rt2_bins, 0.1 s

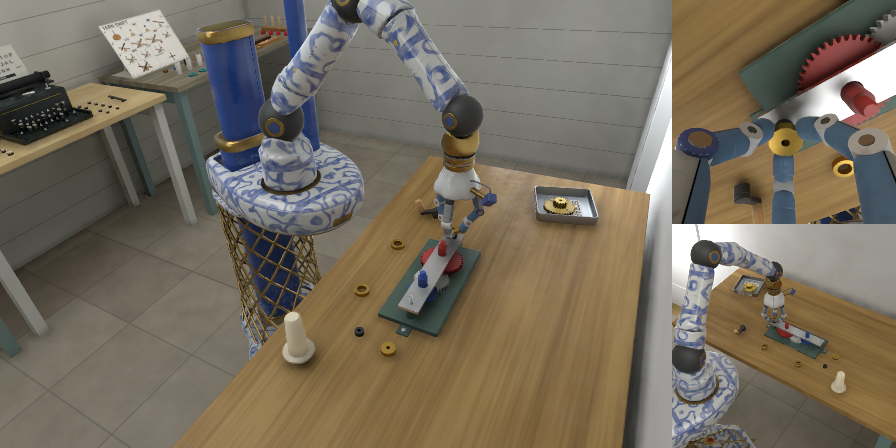R 501 133 910, 0 0 -100, -63 -78 0, 21, tips 0 -17 146, 16 9 146, -18 10 146. Base. Camera 1027 -524 1504, -68 46 -57, 61 79 -8

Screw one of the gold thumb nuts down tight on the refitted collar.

0 128 128 128 129 128 84 244 128 128 128 128 128 128 128 128 128 128 128 128
